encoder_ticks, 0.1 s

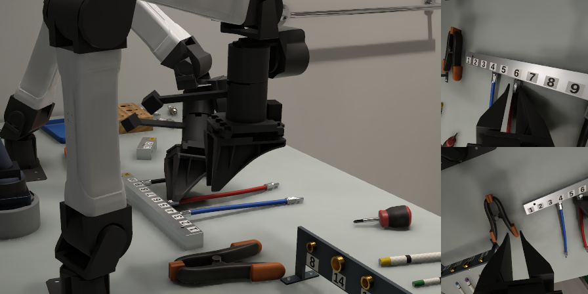R joints 19 -1 106 76 90 23, 267 -210 920, -2 0 -100, 8 100 0, 21. L joints 39 24 107 38 59 45, 270 -18 825, -20 -51 -84, -10 86 -50, 19. Camera -97 -1124 1278, 36 88 -30, 93 -37 2
2262,2040,3252,2911,3068,2313,21,2492,2325,3260,2475,2714,2558,19

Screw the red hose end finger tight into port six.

2262,2040,3252,2911,3068,2313,21,2540,2423,3058,2714,2848,2600,19
